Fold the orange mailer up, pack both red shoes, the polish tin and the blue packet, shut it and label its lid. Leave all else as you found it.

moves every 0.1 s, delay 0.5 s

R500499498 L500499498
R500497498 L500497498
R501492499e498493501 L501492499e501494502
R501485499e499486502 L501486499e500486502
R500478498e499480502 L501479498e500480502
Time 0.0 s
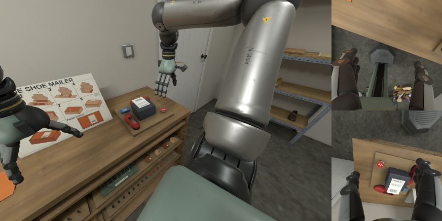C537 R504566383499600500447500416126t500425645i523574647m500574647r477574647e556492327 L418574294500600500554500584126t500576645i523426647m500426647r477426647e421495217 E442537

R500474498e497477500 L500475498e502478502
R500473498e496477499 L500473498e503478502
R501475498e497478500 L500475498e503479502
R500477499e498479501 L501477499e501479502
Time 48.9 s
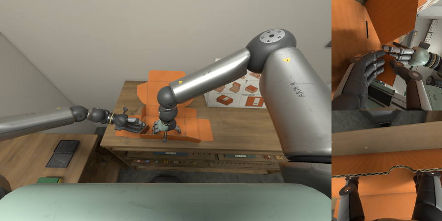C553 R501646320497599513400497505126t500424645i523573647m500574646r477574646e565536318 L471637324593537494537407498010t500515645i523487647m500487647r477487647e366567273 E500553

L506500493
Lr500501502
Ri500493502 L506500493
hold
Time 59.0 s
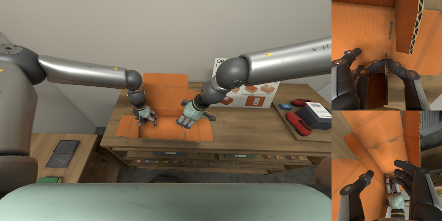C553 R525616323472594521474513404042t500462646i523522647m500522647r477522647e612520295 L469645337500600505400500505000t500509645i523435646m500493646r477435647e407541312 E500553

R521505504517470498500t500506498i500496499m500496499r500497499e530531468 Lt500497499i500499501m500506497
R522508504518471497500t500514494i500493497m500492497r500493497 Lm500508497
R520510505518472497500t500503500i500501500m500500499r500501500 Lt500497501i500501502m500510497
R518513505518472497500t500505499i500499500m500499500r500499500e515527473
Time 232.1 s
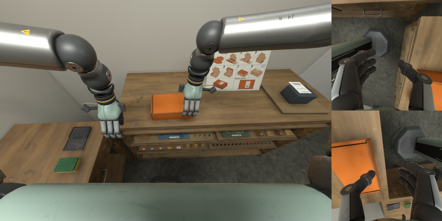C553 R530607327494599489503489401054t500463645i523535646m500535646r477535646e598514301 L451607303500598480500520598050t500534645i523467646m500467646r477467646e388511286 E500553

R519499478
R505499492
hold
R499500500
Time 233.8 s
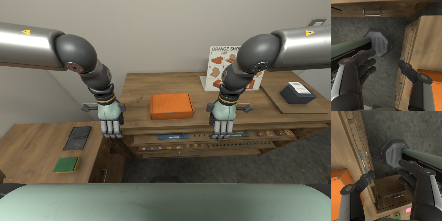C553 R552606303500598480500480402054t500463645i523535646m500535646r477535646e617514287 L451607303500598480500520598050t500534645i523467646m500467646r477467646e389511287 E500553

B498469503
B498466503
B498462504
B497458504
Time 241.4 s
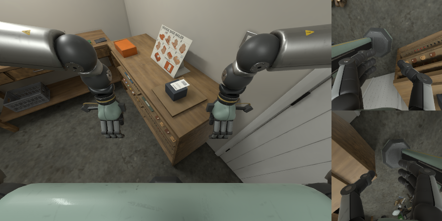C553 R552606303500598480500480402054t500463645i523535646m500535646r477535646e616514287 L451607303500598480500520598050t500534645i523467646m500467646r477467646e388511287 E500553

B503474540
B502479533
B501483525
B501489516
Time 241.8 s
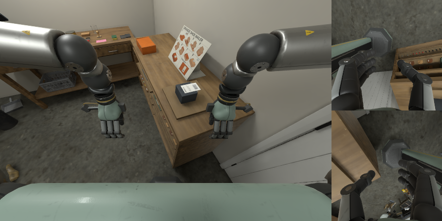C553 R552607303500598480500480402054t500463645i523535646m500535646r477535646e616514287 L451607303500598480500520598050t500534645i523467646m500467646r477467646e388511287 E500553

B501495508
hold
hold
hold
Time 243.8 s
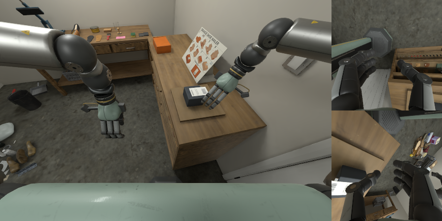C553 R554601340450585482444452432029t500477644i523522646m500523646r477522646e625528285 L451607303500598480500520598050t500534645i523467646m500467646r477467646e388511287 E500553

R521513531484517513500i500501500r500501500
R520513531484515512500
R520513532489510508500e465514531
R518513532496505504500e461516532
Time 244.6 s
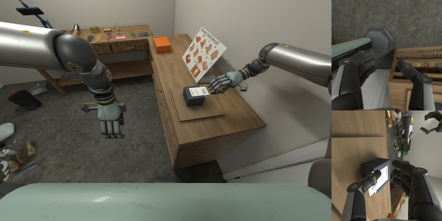C553 R571611369416553487447415491026t500478645i523521647m500521646r477521647e613545300 L451607303500598480500520598050t500534645i523467646m500467646r477467646e387511286 E500553

R498509505
hold
hold
hold
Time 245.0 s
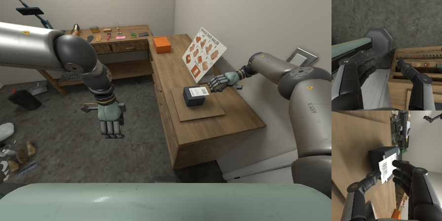C553 R573621381416552487448415493026t500478645i523521647m500521646r477521647e597558311 L451607303500598480500520598050t500534645i523467646m500467646r477467646e388511286 E500553

hold
hold
R498498497
R497498496
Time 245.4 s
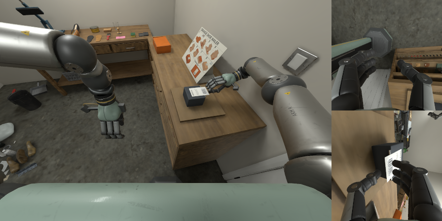C553 R573624383416553488448415492026t500478645i523521647m500521646r477521647e594563312 L451607303500598480500520598050t500534645i523467646m500467646r477467646e388511287 E500553

hold
hold
R498499498500500501500e500504500
R493501501499500504500e496514500
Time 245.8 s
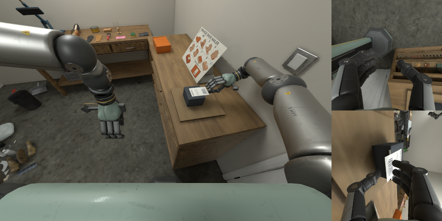C553 R573624383416553488448415492026t500478645i523521647m500521646r477521647e594562312 L451607303500598480500520598050t500534645i523467646m500467646r477467646e388511286 E500553

R489504502499500507500e488526501
R489505500499500507500e490524500
R490503497500500505500
R493500496500501503500
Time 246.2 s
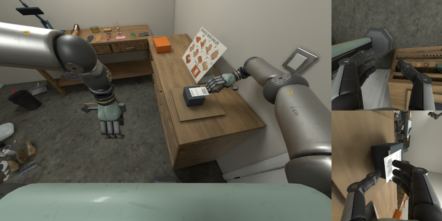C553 R572623382416552488448415492026t500478645i523521647m500521646r477521647e595562311 L451607303500598480500520598050t500534645i523467646m500467646r477467646e388511286 E500553

Re504501498
R498498497
hold
hold
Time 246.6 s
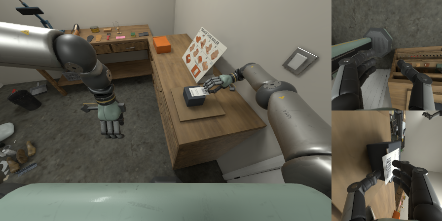C553 R568625383412545486456411493026t500478645i523521647m500521646r477521647e592569311 L451607303500598480500520598050t500534645i523467646m500467646r477467646e388511286 E500553

hold
Rt500504500i500496500m500497500r500496500
Rt500506500i500495500m500495500r500495500
Ri500495500r500495500
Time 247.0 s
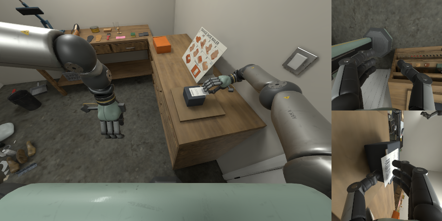C553 R567625383411544487457410494026t500478645i523521647m500521646r477521647e594568311 L451607303500598480500520598050t500534645i523467646m500467646r477467646e387511286 E500553

Rt500506500i500495500m500495500r500495500
Rt500506500i500495500m500495500r500495500
Rt500506500i500495500m500495500r500495500
Rt500506500i500494500m500495500r500495500
Rt500506500i500494500m500495500r500495500
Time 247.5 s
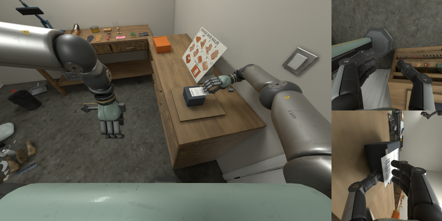C553 R567625383411544487457410494018t500482645i523517647m500517646r477517647e594567311 L451607303500598480500520598050t500534645i523467646m500467646r477467646e388511286 E500553

Rt500506500i500494500m500495500r500495500
Ri500494500m500495500r500494500
Ri500499499m500498500r500499499
Rt500507497i500496498m500497499r500496498
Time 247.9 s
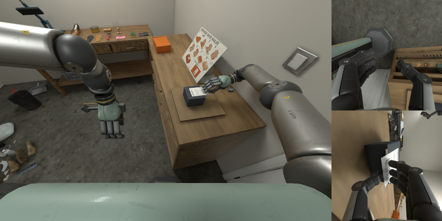C553 R567625383411544487457410494006t500488645i523512647m500512647r477512647e594567311 L451607303500598480500520598050t500534645i523467646m500467646r477467646e388511286 E500553

Rt500513493i500493496m500495497r500494496
Rt500517491i500490496m500492496r500491496
Ri500490496
Rt500515492
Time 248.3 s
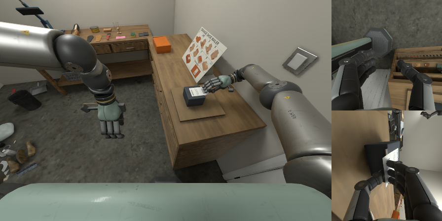C553 R567625383411544487457410494000t500490646i523508648m500509647r477508648e594567311 L451607303500598480500520598050t500534645i523467646m500467646r477467646e388511286 E500553

hold
hold
R499498497
R499494497t500513493
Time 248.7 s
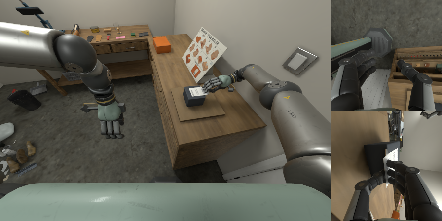C553 R567625383411544487457410494000t500493645i523508647m500508646r477508646e594567311 L451607303500598480500520598050t500534645i523467646m500467646r477467646e388511287 E500553

R497489497
R495483496
R491477496
R487473495t500510495i500494497m500491496
R486469496i500498499m500490496
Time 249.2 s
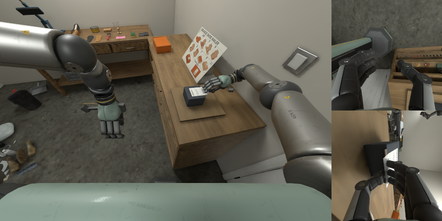C553 R567624383411543487457410494000t500494644i523508647m500508646r477508646e595566311 L451607303500598480500520598050t500534645i523467646m500467646r477467646e388511286 E500553

R486466496i500502501m500488495
R488466497
R489465497t500510495i500501501m500486494
R492472497
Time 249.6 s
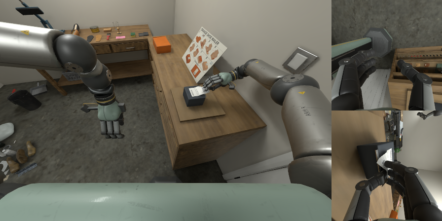C553 R564617383411544487457410494000t500497643i523501644m500509646r477501643e601557309 L451607303500598480500520598050t500534645i523467646m500467646r477467646e387511286 E500553

R496486498
hold
hold
hold
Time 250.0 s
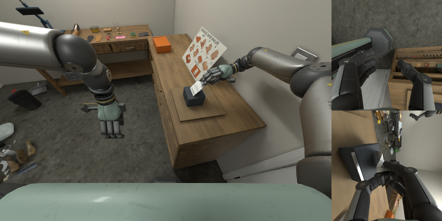C553 R559603382411544487457410494000t500497643i523501645m500509647r477500643e605547306 L451607303500598480500520598050t500534645i523467646m500467646r477467646e388511286 E500553

hold
Rm500485493r500499500
B500505496
B501512487
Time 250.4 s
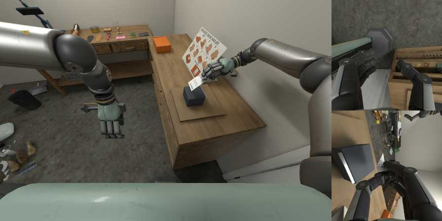C553 R557598382411544487457410494000t500497643i523502645m500509647r477500643e606545306 L451607303500598480500520598050t500534645i523467646m500467646r477467646e388511287 E500553

B501521477
B502530469
R496498498 B502539461
B503545454
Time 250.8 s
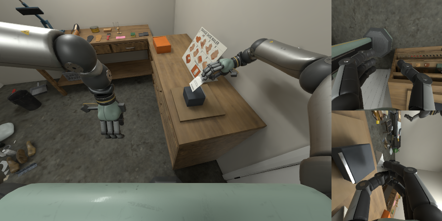C553 R557598382411544487457410494000t500497643i523502645m500509647r477500643e605545306 L451607303500598480500520598050t500534645i523467646m500467646r477467646e387511287 E500553

Rt500509496m500484492 B504552446
B505557440
B505561436
B506565431
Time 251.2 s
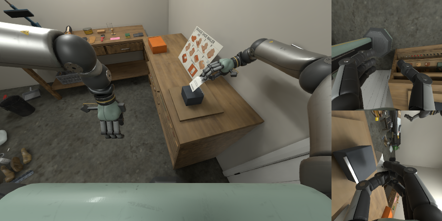C553 R557598382411543487457410494000t500497643i523501645m500509647r477499643e604545304 L451607303500598480500520598050t500534645i523467646m500467646r477467646e385511288 E500553

B507569428
B507570426
Ri500501501m500483492 B507570426
B507570427
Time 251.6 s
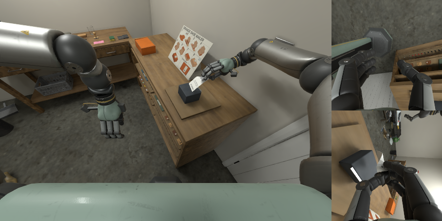C553 R557598382411544487457410494000t500497643i523501645m500509647r477499643e604545304 L451607303500598480500520598050t500534645i523467646m500467646r477467646e386511290 E500553

B507567430
B506564433
B505560437
B504553444
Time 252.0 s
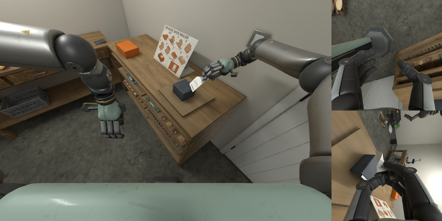C553 R557598382411544487457410494000t500497643i523502645m500509647r477499643e604545304 L451607303500598480500520598050t500534645i523467646m500467646r477467646e386511290 E500553

Ri500499500m500482491r500499500 B504547450
B503541456
B502534465
B501525474
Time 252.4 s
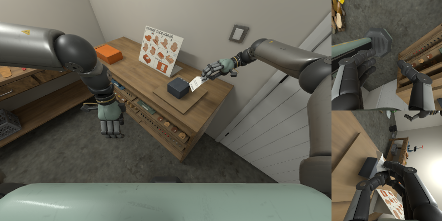C553 R557598382411544487457410494000t500497643i523502646m500509647r477499643e605545304 L451607303500598480500520598050t500534645i523467646m500467646r477467646e387511289 E500553

B501516483
B500507492
hold
hold
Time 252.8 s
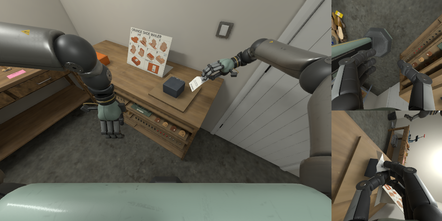C553 R557598382411544487457410494000t500497643i523502646m500509647r477499643e605545305 L451607303500598480500520598050t500534645i523467646m500467646r477467646e387511288 E500553

Rt500509496i500501500m500481490
hold
hold
R486501494500508501500
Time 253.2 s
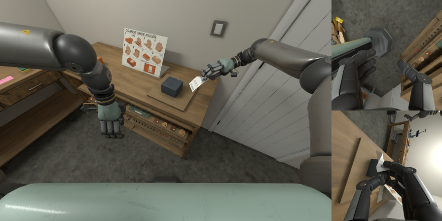C553 R558598382411544487457410494000t500497643i523502646m500509647r477498643e606545306 L452607303500598480500520598050t500534645i523467646m500467646r477467646e388511286 E500553

R474501489501516502500
R471497486502520502500e551532458
R469495486502523501500
R465495487502525502500
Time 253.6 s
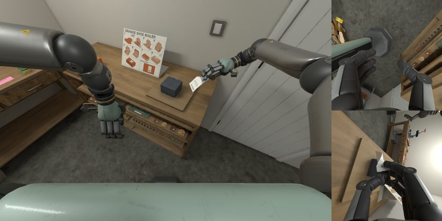C553 R557598382411544487457410494000t500497643i523502646m500509647r477498643e605545306 L451607303500598480500520598050t500534645i523467646m500467646r477467646e387511286 E500553

R462495488502526503500
R459496487502527503500
R460495487503527503500
R460496486503527503500
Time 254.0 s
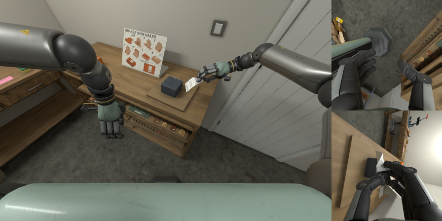C553 R546598378410542509458409503000t500497644i523502646m500509647r477498643e625556289 L451607303500598480500520598050t500534645i523467646m500467646r477467646e387511286 E500553

R459496486502527503500e491512510
R459497486502526503500e482514521
R458497486502526503500e471518531
R458497487502527503500e460524539
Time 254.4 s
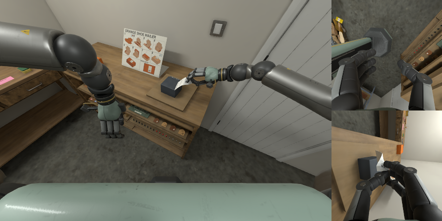C553 R531597374419539543464408516000t500497644i523502646m500509647r477498643e632565279 L451607303500598480500520598050t500534645i523467646m500467646r477467646e388511287 E500553

R459496488503526503500e448525542
R465498488502522502500e448520537
R481499492501512501500
hold
